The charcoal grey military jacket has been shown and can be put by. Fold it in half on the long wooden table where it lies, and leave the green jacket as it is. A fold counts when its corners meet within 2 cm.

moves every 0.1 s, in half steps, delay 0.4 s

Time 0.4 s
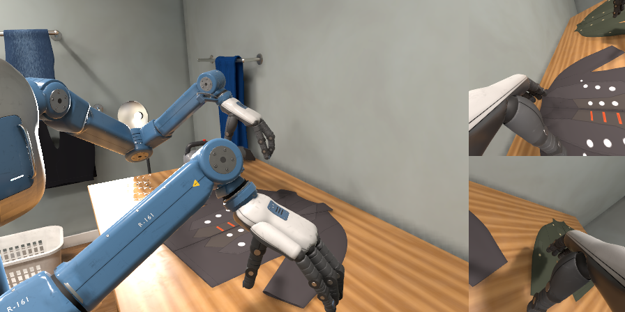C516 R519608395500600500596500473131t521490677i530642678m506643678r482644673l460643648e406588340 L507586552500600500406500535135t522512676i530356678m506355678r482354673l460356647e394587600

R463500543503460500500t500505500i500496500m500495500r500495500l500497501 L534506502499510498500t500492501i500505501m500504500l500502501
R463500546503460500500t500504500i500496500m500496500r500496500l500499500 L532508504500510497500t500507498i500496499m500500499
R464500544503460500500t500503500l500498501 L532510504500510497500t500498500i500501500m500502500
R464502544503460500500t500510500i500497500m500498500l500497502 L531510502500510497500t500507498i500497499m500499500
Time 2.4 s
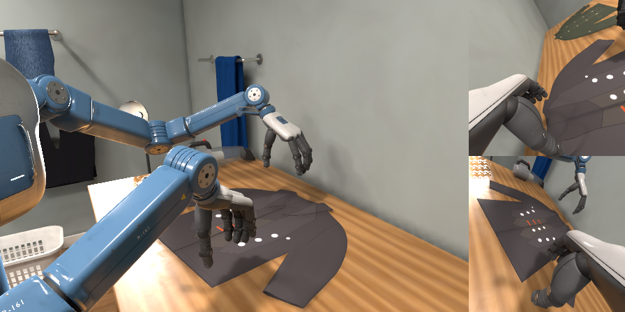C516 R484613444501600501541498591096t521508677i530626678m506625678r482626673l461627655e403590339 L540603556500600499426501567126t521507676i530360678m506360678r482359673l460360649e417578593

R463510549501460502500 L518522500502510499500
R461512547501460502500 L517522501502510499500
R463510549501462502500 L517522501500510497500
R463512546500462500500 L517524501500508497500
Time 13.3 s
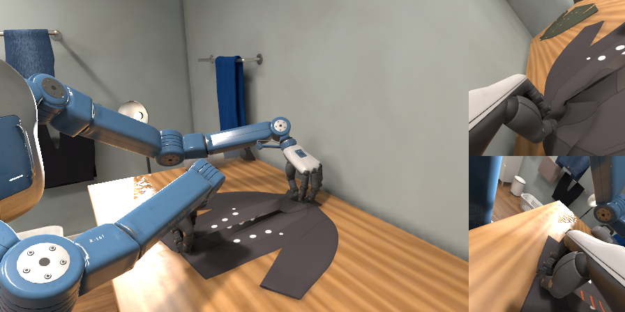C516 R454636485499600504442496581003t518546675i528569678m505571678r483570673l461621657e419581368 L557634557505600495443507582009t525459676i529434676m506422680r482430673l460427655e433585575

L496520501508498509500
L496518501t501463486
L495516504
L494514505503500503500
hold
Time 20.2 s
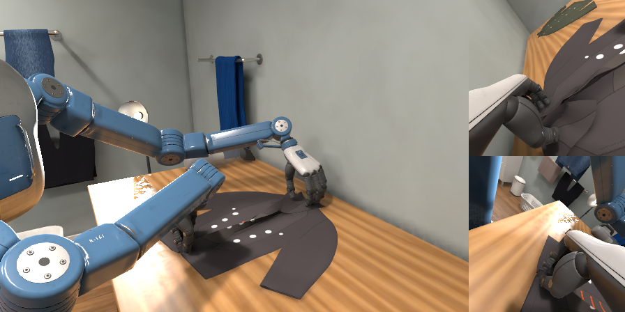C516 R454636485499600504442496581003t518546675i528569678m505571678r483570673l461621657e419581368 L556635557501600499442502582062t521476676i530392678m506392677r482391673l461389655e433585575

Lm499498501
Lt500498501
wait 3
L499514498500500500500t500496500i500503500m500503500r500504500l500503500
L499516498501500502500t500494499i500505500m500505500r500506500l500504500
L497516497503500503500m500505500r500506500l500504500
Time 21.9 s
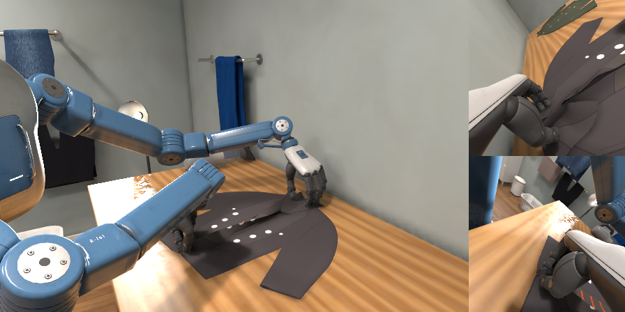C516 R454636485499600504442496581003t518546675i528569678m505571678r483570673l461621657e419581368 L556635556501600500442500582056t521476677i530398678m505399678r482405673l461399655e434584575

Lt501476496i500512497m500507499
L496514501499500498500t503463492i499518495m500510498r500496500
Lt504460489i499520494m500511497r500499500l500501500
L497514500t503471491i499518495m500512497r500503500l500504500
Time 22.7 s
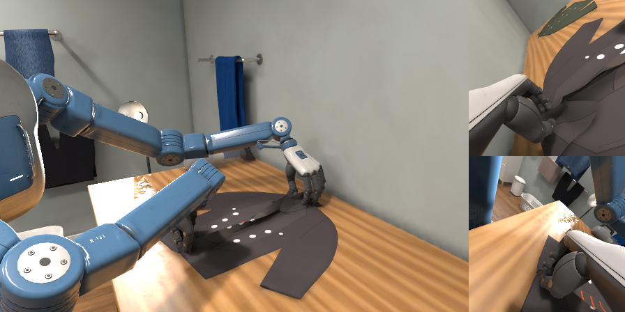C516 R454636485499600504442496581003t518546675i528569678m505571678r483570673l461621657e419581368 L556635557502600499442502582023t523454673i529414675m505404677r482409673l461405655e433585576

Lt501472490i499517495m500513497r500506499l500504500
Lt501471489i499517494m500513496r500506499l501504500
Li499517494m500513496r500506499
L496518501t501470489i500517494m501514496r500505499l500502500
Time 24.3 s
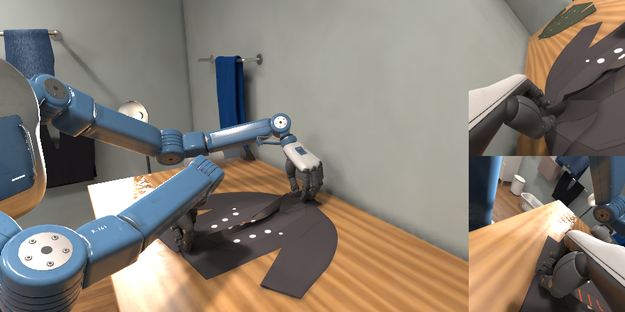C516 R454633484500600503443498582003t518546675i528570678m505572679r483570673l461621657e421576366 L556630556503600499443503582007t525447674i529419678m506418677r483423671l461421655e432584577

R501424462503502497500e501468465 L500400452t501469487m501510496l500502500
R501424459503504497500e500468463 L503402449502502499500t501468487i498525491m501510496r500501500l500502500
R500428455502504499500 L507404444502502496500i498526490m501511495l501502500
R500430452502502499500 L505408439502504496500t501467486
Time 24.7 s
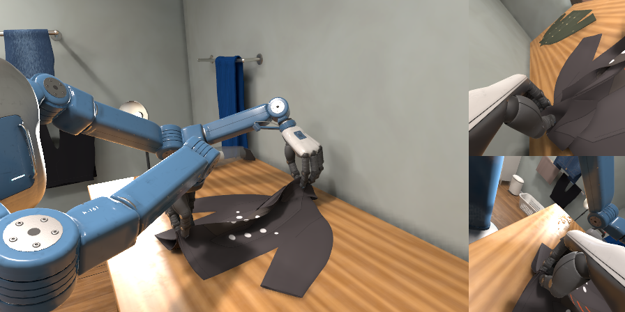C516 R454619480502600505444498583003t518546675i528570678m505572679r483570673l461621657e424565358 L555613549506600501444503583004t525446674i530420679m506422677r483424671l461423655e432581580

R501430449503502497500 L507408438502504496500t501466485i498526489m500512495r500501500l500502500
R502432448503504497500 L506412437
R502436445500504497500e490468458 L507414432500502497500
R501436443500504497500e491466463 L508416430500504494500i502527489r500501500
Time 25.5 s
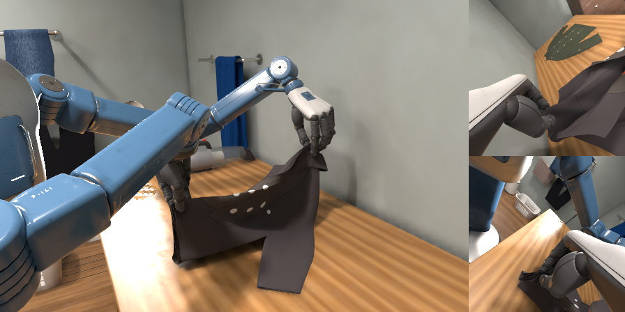C516 R456589460508599509447497585003t517546675i528570678m505572679r483570673l461621657e421553338 L558576525510599503448502585003t523446675i525420679m505424678r483426671l461428655e446570571

R502442435500504497500 L507424422499504496500m502511495
R502442435500504497500 L508426421502504496500t502464485i503529489m502512495r500501500
R502444435500504497500 L507426420502504496500
R502446435500504497500 L507428417502504496500t499464484i495529489
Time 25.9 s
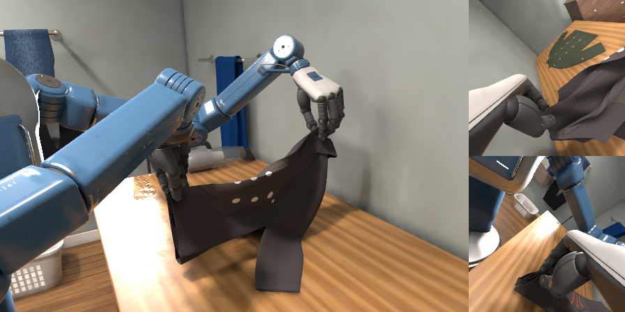C516 R457577448510599510449496586003t517546675i528570678m505572679r483570673l461621657e417548329 L561560509513599504450503587003t524446675i524420680m505424678r483427671l461428655e455563562

R502446435500504500500 L507430417500504494500t498462483i486524490m500513494r500501500
R503446434502504499500e477474464 L507430417500504494500
R502448432500504497500 L507432417502504496500t499461483i488525490m501513494
R502448432500506497500 L506432415502506496500i493528488r500501500
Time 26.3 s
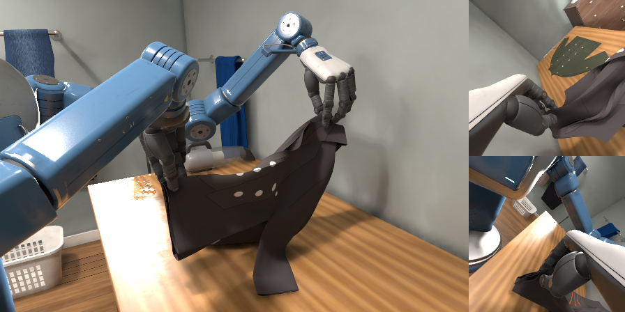C516 R459565434512599511452496588003t517546675i528570678m505572679r483570673l461621657e412544320 L563546493515599505453503588002t528447677i542425679m506424679r483428671l461428655e464555550

R502450432499506498500 L504434414m502513494
R502452432499504498500 L505436418499504496500
R501456438500504497500 L505442424500504494500r500501500
R501462446e482482479 L505450432500504494500i498530488
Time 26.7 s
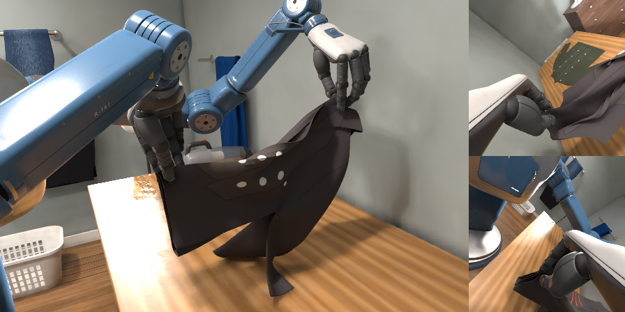C516 R460554420514598512454496589003t517547675i528569678m505572679r483570673l461621657e407539311 L566532475517598505455503589001t523446676i530421680m505425678r483429671l461428655e471545537

R500466455499504498500 L502456442r500501500
R500472463 L503464455500502497500r500501500
R499480472 L499472466500502497500
R497486481500502500500 L499480477t500461483r500501500
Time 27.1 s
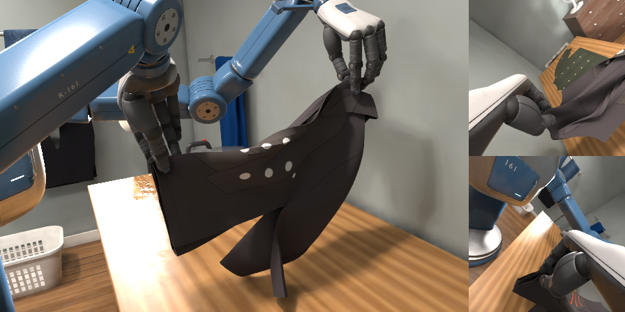C516 R461545407517598512457496590003t517547675i528569678m505572679r483570673l461621657e401535305 L568520458519598505458503591001t524446676i529421680m505426678r483430671l461428655e475534523

L498488489
Lr500501500
R497496500 Lm501512494r500501500
R497496500
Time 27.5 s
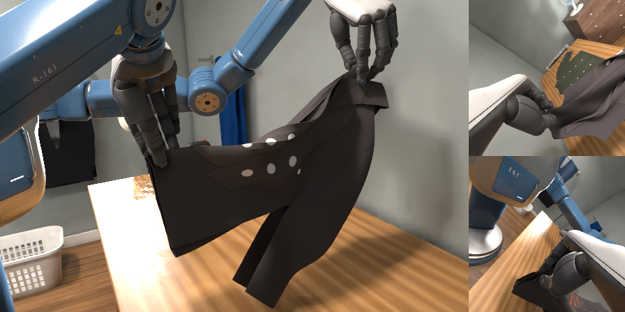C516 R462540399517598512458496591003t517547675i528569678m505572679r483570673l461621657e398532301 L569514449520598505460503591001t526447676i536423680m506427678r483431671l461428655e476527514

Lr500501500
hold
Lr501501500
Lr501502500
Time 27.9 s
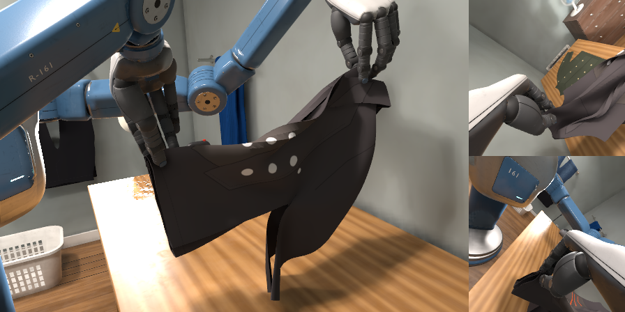C516 R462540399517598512459496591003t517547675i528569678m505572679r483570673l461621657e398532301 L570514449521598505460504591001t527447677i536422680m506427678r483432671l461428655e476526513

hold
hold
hold
hold
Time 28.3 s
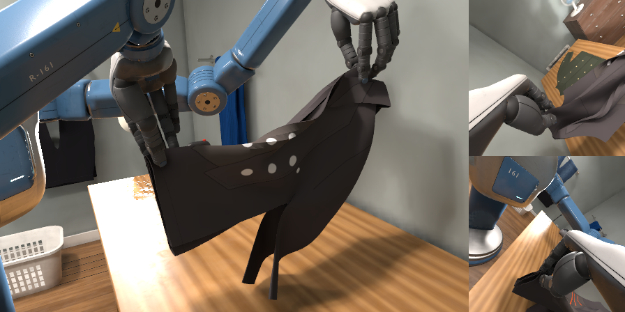C516 R462540399517598512459496591003t517547675i528569678m505572679r483570673l461621657e398532301 L570514449521598505460504591001t527447677i536422680m506427678r483433671l461428655e476526513

hold
hold
hold
hold
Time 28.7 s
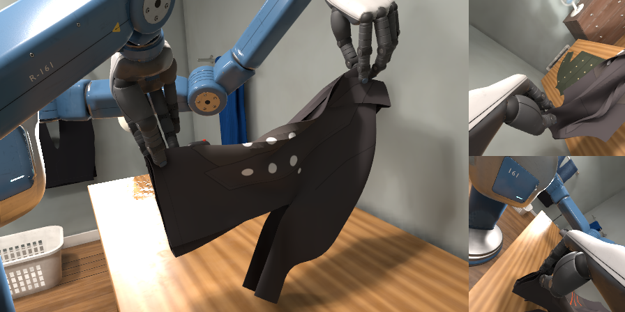C516 R462540399517598512459496591003t517547675i528569678m505572679r483570673l461621657e398532301 L570514449521598505460504591001t527447677i536422680m506427678r484435671l461428655e476526513

hold
hold
hold
hold
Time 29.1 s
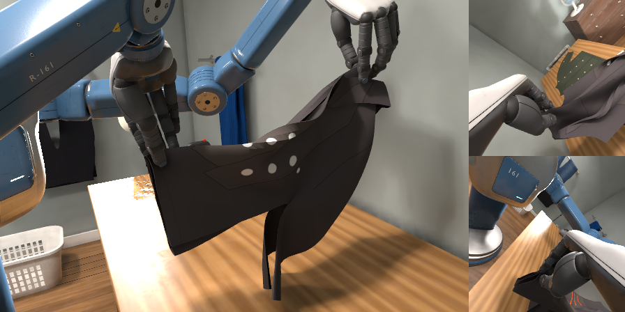C516 R462540399517598512459496591003t517547675i528569678m505572679r483570673l461621657e398532301 L570514449521598505460504591001t527447677i536422680m506427678r484435671l461428655e476526513

hold
hold
hold
hold
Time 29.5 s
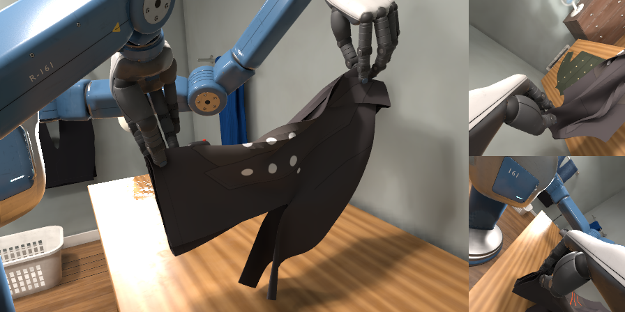C516 R462540399517598512459496591003t517547675i528569678m505572679r483570673l461621657e398532301 L570514449521598505460504591001t527447677i536422680m506427678r484435671l461428655e476526513

hold
hold
hold
hold
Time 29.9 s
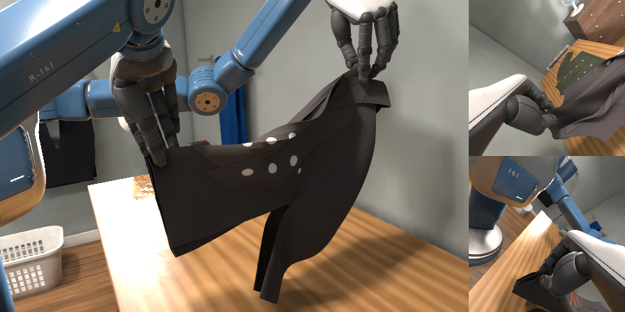C516 R462540399517598512459496591003t517547675i528569678m505572679r483570673l461621657e398532301 L570514449521598505460504591001t527447677i536422680m506427678r484435671l461428655e476526513

hold
hold
hold
hold
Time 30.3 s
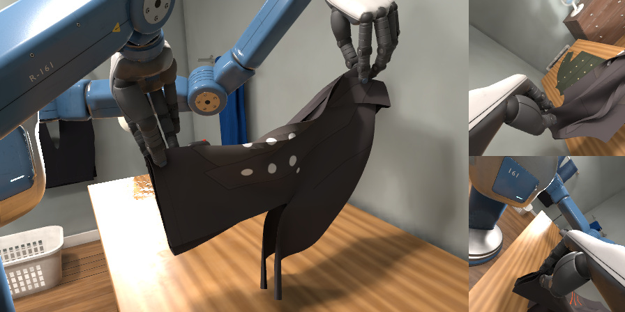C516 R462540399517598512459496591003t517547675i528569678m505572679r483570673l461621657e398532301 L570514449521598505460504591001t527447677i536422680m506427678r484435671l461428655e476526513

hold
hold
hold
hold
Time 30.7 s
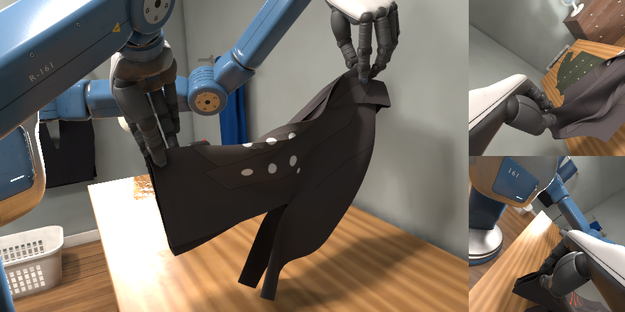C516 R462540399517598512459496591003t517547675i528569678m505572679r483570673l461621657e398532301 L570514449521598505460504591001t527447677i536422680m506427678r484435671l461428655e476526513

hold
R494506502 L494506505
R494516505 L491520511
R492528509498498501500 L490536519498500501500
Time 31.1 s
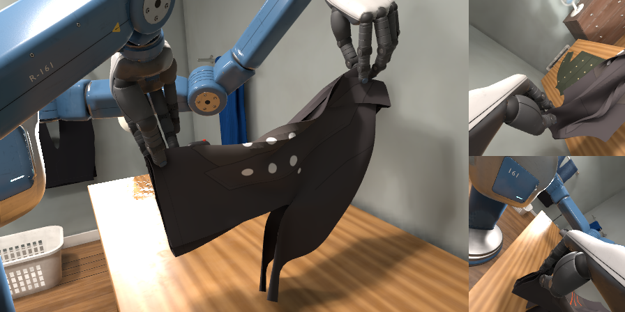C516 R462540399517598512459496591003t517547675i528569678m505572679r483570673l461621657e398532301 L570514449521598505460504591001t527447677i536422680m506427678r484435671l461428655e476526513

R492534512 L490546522498498504500
R492546518498496501500e501526504 L489558530
R489552521497496503500e504528507 L486568536498496504500
R486560526498496504500e508530512 L483578544500496506500
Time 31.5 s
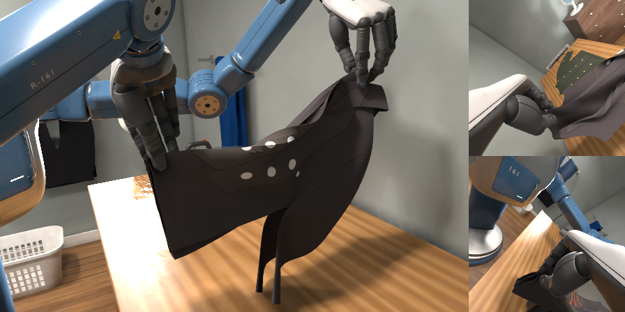C516 R461543400517598512459496591003t517546675i528569678m505572679r483570673l461621657e398533301 L569517450521598505460504591001t527447677i536422680m506427678r484435671l461428655e476529515

R485564532498496504500 L480586550498496507500
R482564537498496504500 L476586555498494507500
R479562543498496504500 L475582562498496507500
R474556549497496503500 L471574568498496507500
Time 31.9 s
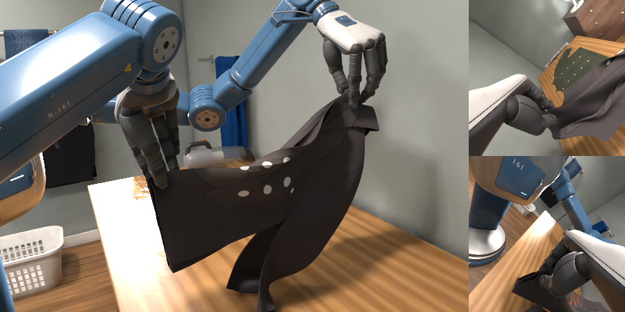C516 R460553403514598510456497590003t517546675i528569678m505572679r483570673l461621657e398537302 L567531457519598504457504590001t526447677i536422680m506427678r484435671l461428655e474540523

R471550558498496501500 L468566573498496507500
R470544566498496501500e521526530 L465560578500496506500
R467540571e522522531 L463554583500498506500
R465534576501498502500e525518534 L462548587500498506500
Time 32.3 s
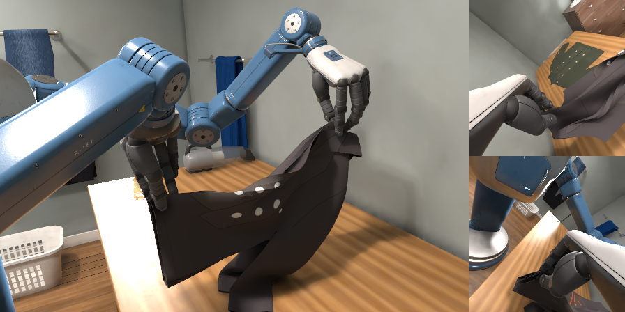C516 R456567412510599509453497588003t517546675i528569678m505572679r483570673l461621657e400545305 L562549469516599504454504589001t526447677i536422680m506427678r484435671l461428655e469556535

R462532578500498503500e527522540 L461544590500498506500
R461528580e530522546 L460538591500498506500
R462524584500498500500e531524550 L458534592500498506500
R460522582500496500500e531518550 L457532593
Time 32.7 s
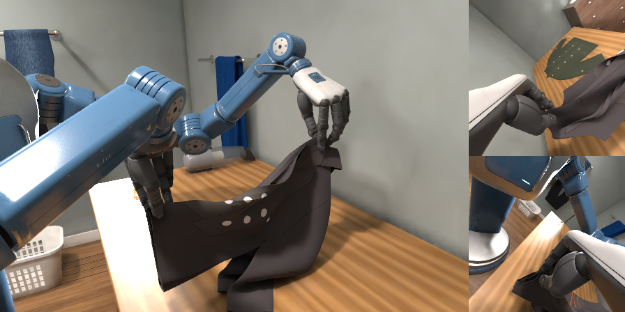C516 R450577426509599507451498587003t517546675i528569678m505572679r483570673l461621657e404550311 L555562485513599503452504588001t526447677i536422680m506427678r484435671l461428655e460567550

R459522584e529518552 L457532593501498504500
R459522584e528518553 L457532593500498506500
R460522585501498502500e529522560 L456532592500498506500
R460524582e527518561 L457534593
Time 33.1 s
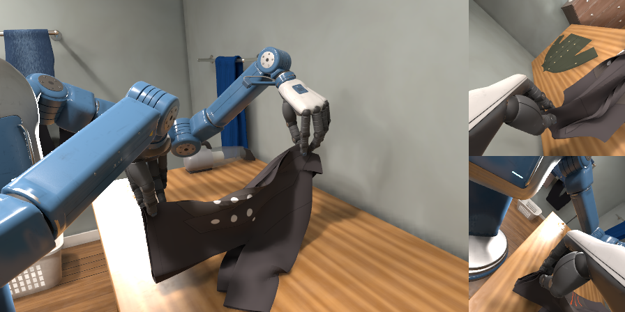C516 R443584444507600506450498587003t517546675i528569678m505572679r483570673l461621657e411553321 L547570504512599502450504587001t526447677i536422680m506427678r484435671l461428655e449573565

R460526582e524518561 L458536592501498504500
R461528580500498500500e523520562 L457538591500498506500
R462532578e521522567 L457542588500496506500
R465536573501498502500e516524563 L459548587
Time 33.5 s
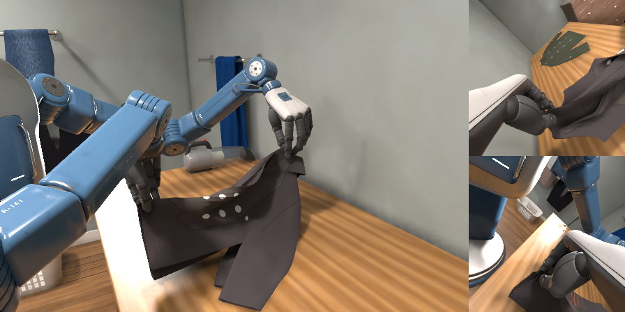C516 R435590462505600506448498585003t517546675i528570678m505572679r483570673l461621657e417556333 L538578524510599502449504586001t526447677i536422680m506427678r484435671l461428655e435576580

R468540570501498502500e513526560 L460554582500498506500
R467544566501498502500 L462558581500498506500
R470548563500496500500 L462564578501496507500
R470548560501496502500e509510556 L464566574501496507500
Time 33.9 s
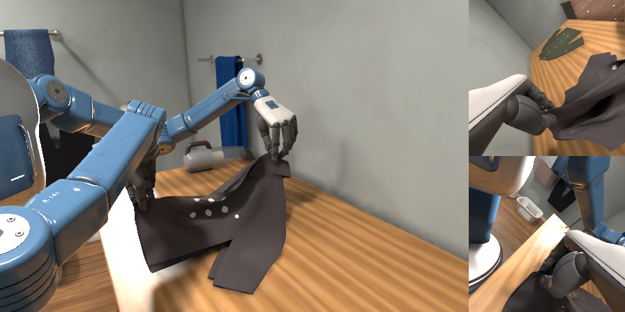C516 R427597479504600505447498585003t517546675i528570678m505572679r483570673l461621657e422559347 L530587542509600501447504585001t526447677i536422680m506427678r484435671l461428655e420578591

R471550558500498503500e508508554 L464568571501496507500
R474554555498498501500e503520556 L463570570
R475556554498496501500e498532555 L464572568501496504500
R478550548501496502500e495530549 L468564560500496506500
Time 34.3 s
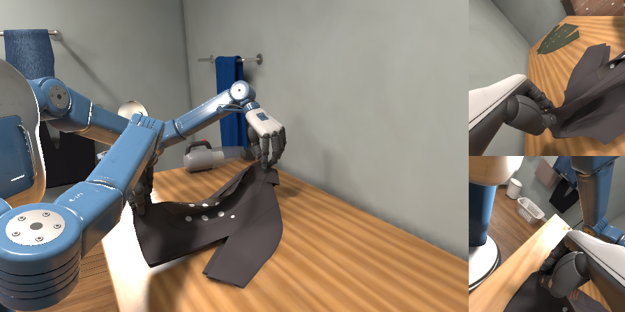C516 R421607493502600504445498583003t517546675i528570678m505572679r483570673l461621657e425564359 L522600559507600500445504584001t526447677i536422680m506427678r484435671l461428655e407583596

R482542540501498502500 L472556553
R482536531500498500500 L477546541501498504500
R486528526500498500500 L481538533
R489520521 L483528526
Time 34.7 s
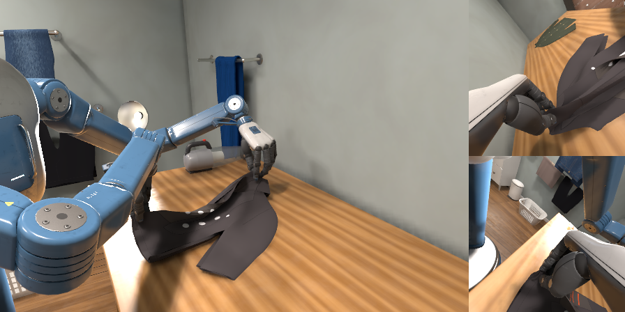C516 R416619504500600502443499582003t518546675i528570678m505572679r483570673l461621657e426567372 L515616574504600499443504582001t526447677i536422680m506427678r484435671l461428655e397589597

R493514514 L487518519503500503500
R495506507 L492510509
hold
hold
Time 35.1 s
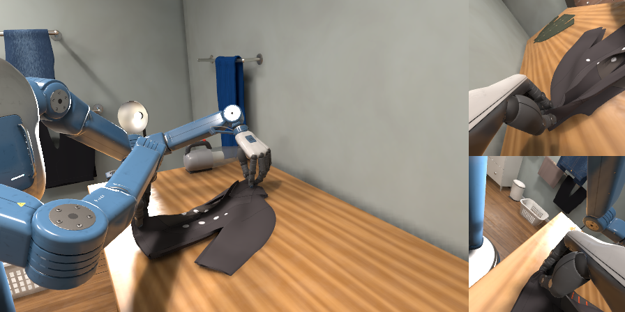C516 R413627511499600501441498581003t518547675i528570678m505571679r483570673l461621657e425571380 L511625582502600498441503581001t526447677i536423680m506427678r484435671l461428655e391593597

hold
hold
hold
R497496500
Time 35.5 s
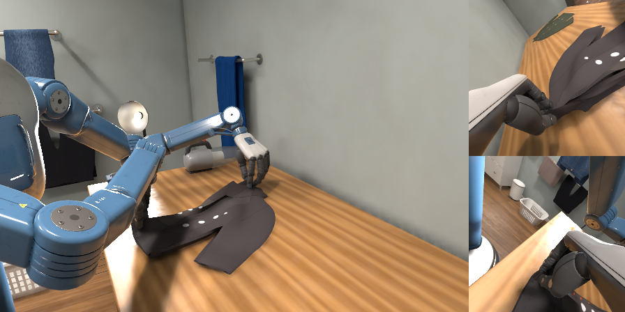C516 R412628513499600501441498581003t518547675i528570678m505572679r483570673l461621657e425573381 L510627584502600498441503581001t526447677i536423680m506427678r484435671l461428655e390593597

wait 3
R501492492 L501494492
R504486483502500499500 L506486479
R508478472 L509476465502502499500
R512474465502502499500 L511468455
R517470456502504499500 L516458446503504497500
R519466449 L520452438
